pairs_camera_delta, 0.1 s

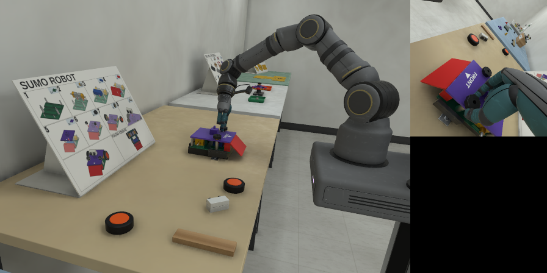R 64 -32 1045, -5 95 32, -30 29 -91, 11, tips 12 22 104, 13 54 105, 6 37 61. Base. Camera 378, 5 -95 -32

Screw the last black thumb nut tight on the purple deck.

position x=+1 y=+0 z=-1 rotation rx=-1.9 ry=+35.6 rz=+12.0 grip=-11 thumb thumb_x=+3 thumb_y=+27 thumb_z=-10 index index_x=+3 index_y=-24 index_z=-10 middle middle_x=+0 middle_y=+0 middle_z=-3 | base forward=+0 left=+0 turn_left=+0.0
